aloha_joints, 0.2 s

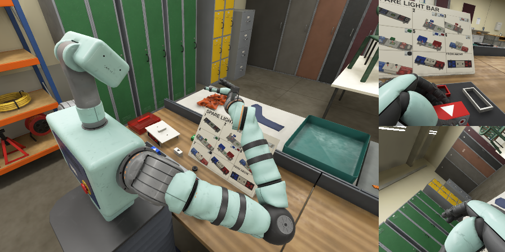R joints 37 62 -10 130 -109 34 -84, 413 -110 517, -5 99 12, 100 6 -4, 81, tips 13 -10 103, 18 89 104, 3 90 105. L joints -3 15 -61 120 -4 -54 104, 243 -100 71, 2 -79 -61, -100 -3 0, 23, tips 13 -19 105, 19 -54 106, 4 -56 105. Torso joints 355. Base. Camera -141 -511 806, 59 57 -57, 69 -73 -1
[-0.053, 0.268, -1.069, 2.093, -0.063, -0.948, 1.807, 0.29, 0.013, -0.019, 0.105, 0.019, -0.054, 0.106, 0.004, -0.056, 0.105, 0.642, 1.076, -0.170, 2.262, -1.910, 0.586, -1.461, 1.00, 0.013, -0.010, 0.103, 0.018, 0.089, 0.104, 0.003, 0.090, 0.105, 0.355, 0.000, 0.000, 0.000]

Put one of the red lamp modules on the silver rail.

[-0.053, 0.267, -1.068, 2.104, -0.056, -0.960, 1.804, 0.32, 0.013, -0.018, 0.105, 0.019, -0.056, 0.106, 0.004, -0.058, 0.105, 0.642, 1.076, -0.170, 2.262, -1.911, 0.586, -1.461, 1.00, 0.013, -0.010, 0.103, 0.018, 0.089, 0.104, 0.003, 0.090, 0.105, 0.355, 0.000, 0.000, 0.000]
